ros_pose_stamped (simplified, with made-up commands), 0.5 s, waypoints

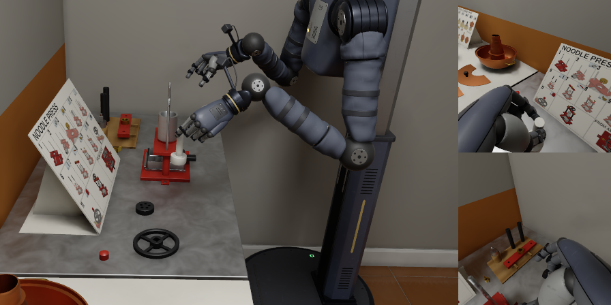R 446 -160 252, 60 30 -74, 45 -89 0, 50, tips 15 2 124, 15 91 126, 6 43 74, -9 40 65, -21 39 59. L 489 234 227, 58 -36 -73, -53 -85 -1, 4, tips 15 -34 124, 17 -61 125, 6 -45 63, -10 -42 56, -22 -42 51. Base. Camera 525 1421 738, -12 -90 -42, -99 9 9
right_pose: {position: {x: 0.4456, y: -0.1600, z: 0.2517}, orientation: {x: -0.908, y: -0.218, z: -0.348, w: 0.082}}
right_gripper: {position: 0.0498}
right_thumb: {thumb_x: 0.0147, thumb_y: 0.0022, thumb_z: 0.1245}
right_index: {index_x: 0.0149, index_y: 0.0908, index_z: 0.1255}
right_middle: {middle_x: 0.0062, middle_y: 0.0432, middle_z: 0.0738}
right_ring: {ring_x: -0.0095, ring_y: 0.0400, ring_z: 0.0654}
right_little: {little_x: -0.0213, little_y: 0.0391, little_z: 0.0592}
left_pose: {position: {x: 0.4887, y: 0.2341, z: 0.2267}, orientation: {x: 0.893, y: -0.261, z: 0.354, w: 0.097}}
left_gripper: {position: 0.0037}
left_thumb: {thumb_x: 0.0155, thumb_y: -0.0342, thumb_z: 0.1243}
left_index: {index_x: 0.0173, index_y: -0.0612, index_z: 0.1252}
left_middle: {middle_x: 0.0064, middle_y: -0.0446, middle_z: 0.0629}
left_ring: {ring_x: -0.0100, ring_y: -0.0424, ring_z: 0.0562}
left_little: {little_x: -0.0218, little_y: -0.0417, little_z: 0.0511}
base: {forward: 0.0000, left: 0.0000, turn_left: 0.000}

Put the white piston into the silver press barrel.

right_pose: {position: {x: 0.4456, y: -0.1599, z: 0.2517}, orientation: {x: -0.908, y: -0.218, z: -0.348, w: 0.082}}
right_gripper: {position: 0.0499}
right_thumb: {thumb_x: 0.0147, thumb_y: 0.0026, thumb_z: 0.1245}
right_index: {index_x: 0.0150, index_y: 0.0906, index_z: 0.1255}
right_middle: {middle_x: 0.0062, middle_y: 0.0433, middle_z: 0.0736}
right_ring: {ring_x: -0.0095, ring_y: 0.0396, ring_z: 0.0648}
right_little: {little_x: -0.0213, little_y: 0.0391, little_z: 0.0588}
left_pose: {position: {x: 0.4439, y: 0.1228, z: 0.2630}, orientation: {x: 0.874, y: -0.318, z: 0.346, w: 0.121}}
left_gripper: {position: 0.0000}
left_thumb: {thumb_x: 0.0194, thumb_y: -0.0532, thumb_z: 0.1173}
left_index: {index_x: 0.0191, index_y: -0.0432, index_z: 0.1184}
left_middle: {middle_x: 0.0063, middle_y: -0.0446, middle_z: 0.0635}
left_ring: {ring_x: -0.0100, ring_y: -0.0434, ring_z: 0.0552}
left_little: {little_x: -0.0215, little_y: -0.0418, little_z: 0.0512}
